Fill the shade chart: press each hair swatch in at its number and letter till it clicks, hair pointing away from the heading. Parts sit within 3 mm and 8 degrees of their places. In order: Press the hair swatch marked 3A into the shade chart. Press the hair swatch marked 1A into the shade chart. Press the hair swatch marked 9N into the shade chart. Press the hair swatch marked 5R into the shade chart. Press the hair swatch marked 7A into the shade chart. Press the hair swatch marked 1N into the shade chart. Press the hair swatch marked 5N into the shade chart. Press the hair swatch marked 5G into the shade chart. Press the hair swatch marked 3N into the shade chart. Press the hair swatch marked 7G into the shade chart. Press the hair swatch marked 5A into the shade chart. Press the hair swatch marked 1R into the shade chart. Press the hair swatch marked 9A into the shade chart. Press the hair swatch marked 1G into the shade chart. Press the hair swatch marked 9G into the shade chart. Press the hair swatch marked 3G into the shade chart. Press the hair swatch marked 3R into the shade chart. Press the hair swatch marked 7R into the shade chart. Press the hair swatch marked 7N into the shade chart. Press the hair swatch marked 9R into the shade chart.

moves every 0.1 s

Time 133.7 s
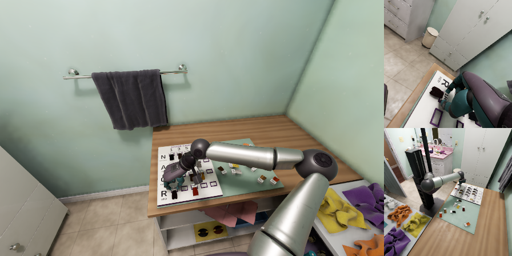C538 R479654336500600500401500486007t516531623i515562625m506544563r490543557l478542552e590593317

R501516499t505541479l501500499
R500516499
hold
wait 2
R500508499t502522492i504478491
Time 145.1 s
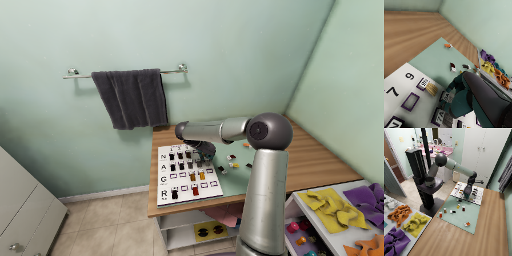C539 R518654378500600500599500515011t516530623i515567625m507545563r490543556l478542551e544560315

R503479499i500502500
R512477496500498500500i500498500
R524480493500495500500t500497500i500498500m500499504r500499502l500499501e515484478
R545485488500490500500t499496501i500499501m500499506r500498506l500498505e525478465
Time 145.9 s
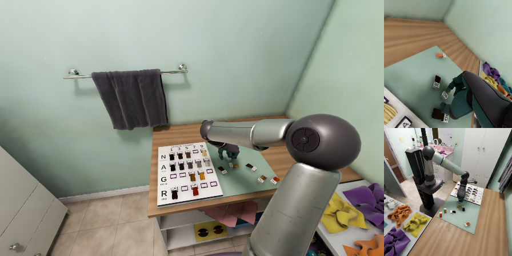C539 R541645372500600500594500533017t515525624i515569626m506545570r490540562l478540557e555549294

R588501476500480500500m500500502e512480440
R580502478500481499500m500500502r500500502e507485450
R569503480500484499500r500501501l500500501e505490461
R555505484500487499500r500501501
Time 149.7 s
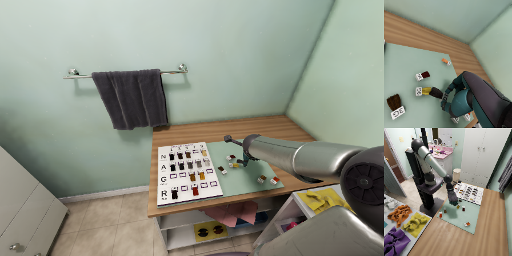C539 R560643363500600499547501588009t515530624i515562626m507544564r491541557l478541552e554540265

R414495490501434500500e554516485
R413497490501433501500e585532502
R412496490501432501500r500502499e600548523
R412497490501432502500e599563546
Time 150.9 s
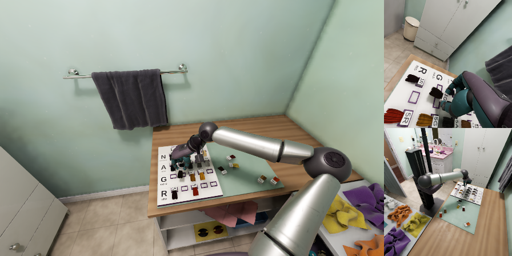C539 R484644354500600500400500504009t515530624i515562626m507545563r490543556l478542551e589588314

R472511495500478500500
R483512497500487501500
R491512498500493501500
R497511499
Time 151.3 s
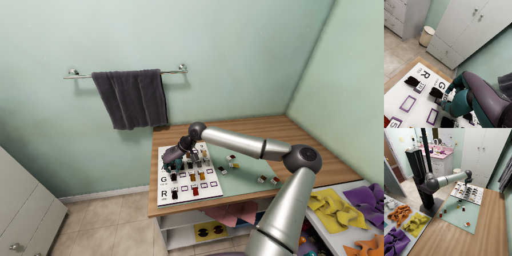C539 R477648353500600500401500485009t515530624i515562626m507545563r490543556l478542551e583594323

R499508499
R500506500
hold
hold
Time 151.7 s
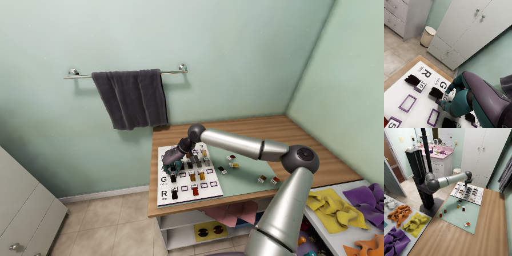C539 R476650353500600500401500484009t515530624i515562626m507545563r490543556l478542551e583595324

hold
hold
R501502498501501500500
R501505498
R501508498
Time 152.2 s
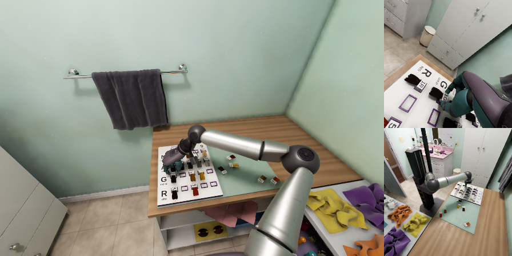C539 R476651353500600500401500484009t515530624i515562626m507545563r490543556l478542551e583595323

R500509499500501499500
R500507499
R500504499
R500502499500500500500
hold
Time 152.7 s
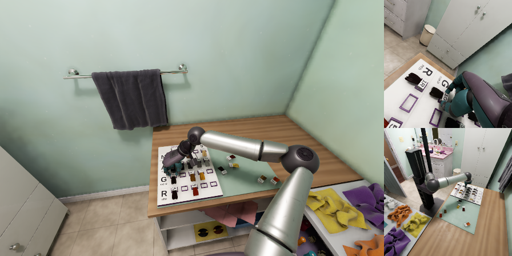C539 R476653353500600500401500485009t515530624i515562626m507545563r490543556l478542551e583595324

hold
R500504499t503520494i504480493
R500506499t504533486i506467484m500499501r500499501
R500510499t506542478i509459476r500500501
R501514499t506543477i508459475
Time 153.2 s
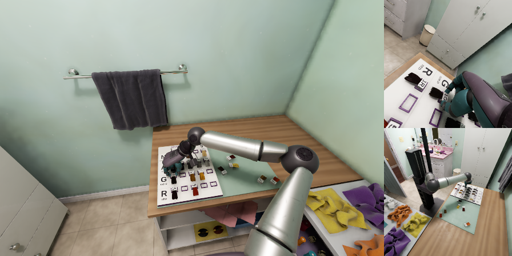C539 R476653353500600500401500485008t515530624i516561625m507544563r490543556l478542551e583595324

R501516499m500501500r500501500
R501517499t506542478i509458475m500501499
Ri509458475r500500499
hold
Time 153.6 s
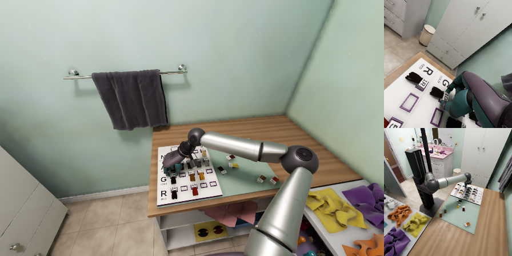C538 R476654354499600501401499485007t515531623i516562625m507545563r490543556l478542551e583596325

hold
R500509499t504533486i506467484e500506502
R500502499t501512497i502488497e500504501
R500499499t500499500i500501500
R500496499t500497500i499503500
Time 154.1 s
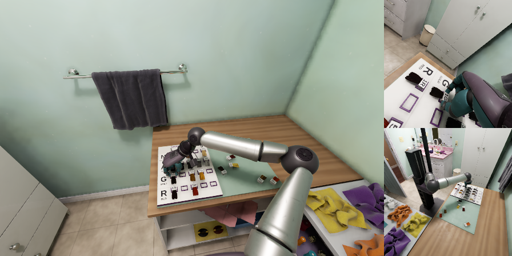C539 R476654353500600500401500485009t515530624i516562625m507545563r490543556l478541551e583596324

R500489499t500496500i500505500
R502481499500501500500
R511478501500507500500i500502500
R524480504500515500500t500498500m500499505r500499502l501498502
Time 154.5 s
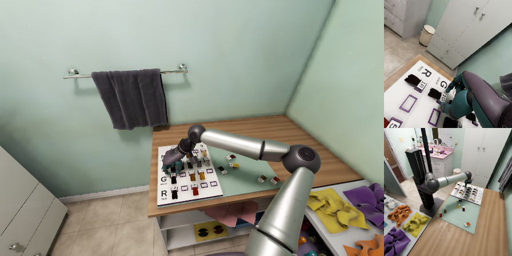C539 R477650353500600500401500485015t515526624i516567625m507545563r490543556l478541551e584593322

R545485510500528500500i499501500m500499506r500498506l500498505
R564488514500540500500m500500506r500499504l501498505e541466437
R579492517500549500500i500501500m500500503r500499503l500499503e540459422
R586495518500554500500m500500502r500498504l500500502e530453415
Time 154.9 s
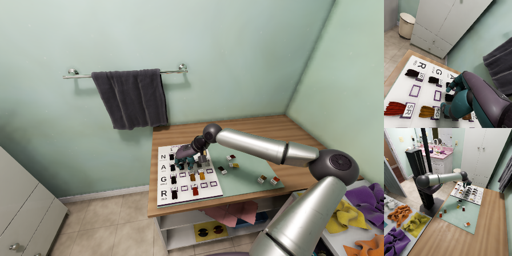C539 R493645357501600500402501522017t514525624i515569625m507544569r490541561l479539556e594584306

R588498519501557500500m500500502l500500502e513447415
R589500520501557500500e496443420
R590501520501558500500t501500501m499500502r500500502l501500502e478441429
R588501519500556500500m499500502e462441442
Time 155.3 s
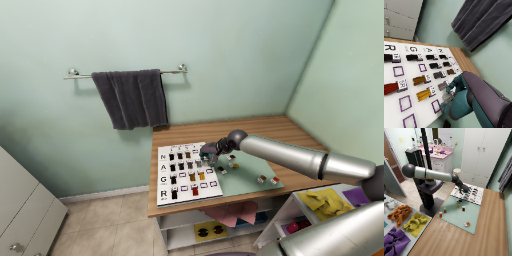C539 R520645364500600500432500574017t515524624i515569625m507544571r490539565l479539558e596568282

R580502517500552500500m500500502r500501501l500500502e453447458
R570503515500545500500m500500502l500500501
R556504512501536500500m500500502
R543504509501527500500
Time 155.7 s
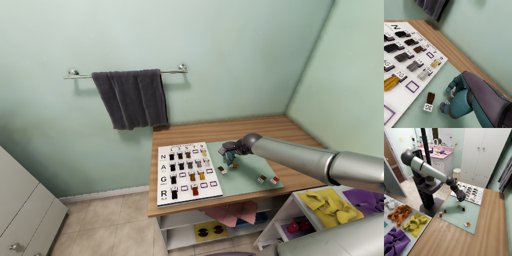C539 R543646369500600499477500597017t515525625i515569625m506544573r490540566l479539560e583554271

R529505506501518499500
R518506503501511499500m500500501
R509507502500506499500
R504509500
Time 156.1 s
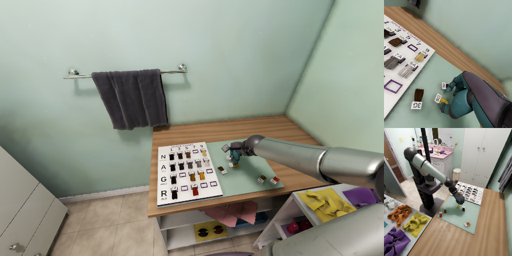C539 R551648371500600500493500600017t515525625i515569625m506544574r490540566l479539560e576549271

R501508500
R500506499
hold
R500501499
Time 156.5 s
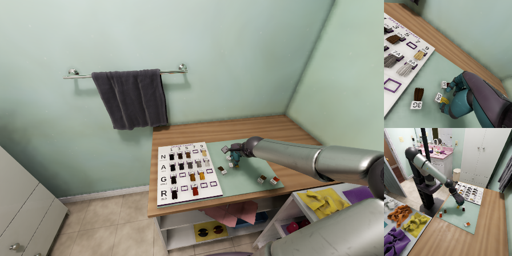C539 R551650371500600500494500600017t515525625i515569625m506544574r490540566l479539560e575549273

hold
hold
R496506499
R493512498
R492516498
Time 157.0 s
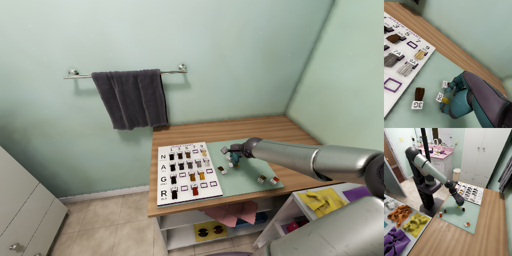C539 R550652371500600500494500600017t515525625i515569625m506544574r490540566l479539560e574549274

R494515498
R497511499
R499506499t500506500i500496500
R500503499
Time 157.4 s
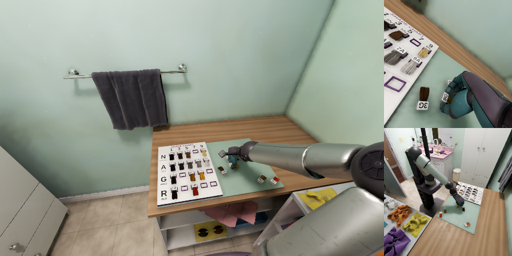C539 R549656371500600500494500600016t515525625i515569625m506544574r490540566l479539560e572548277

Rt500506500i500496500
R500501499t500505500i500496500
Rt500503499i500498499
Rt500509497i501492498m500500498r500500499l500500499
Rt501514495i502486496m500500497r500500497l501500497
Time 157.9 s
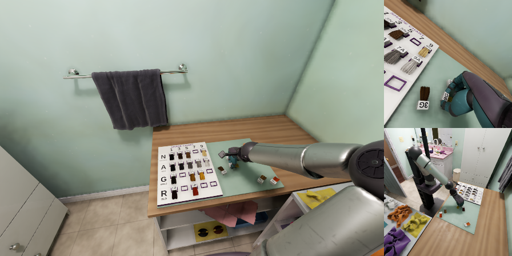C539 R549657370500600500494500600008t515531624i515565625m506544574r490540565l479539559e571548278

Rt501516495i502485496
Rm500500497r500500497
Ri502485495m500500497r500500497l501500497
Rm500500497
